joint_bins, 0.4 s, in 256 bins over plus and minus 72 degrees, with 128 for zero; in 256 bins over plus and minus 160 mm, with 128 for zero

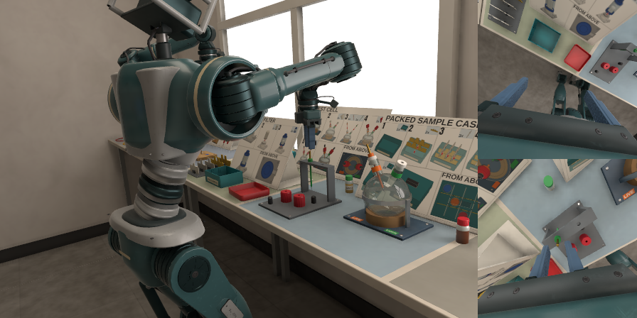R joints 102 16 -108 77 -75 78 -87, 519 -51 186, 0 1 -100, -57 -82 0, 30. L joints 134 59 -104 114 120 -103 59, 359 258 379, 0 0 -100, 7 -100 0, 110. Torso joints 417. Base. Camera -471 -842 448, 63 74 -23, 75 -66 -9

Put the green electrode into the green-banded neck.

122 127 126 128 124 123 129 69 128 128 128 128 128 128 128 255 128 128 128 128
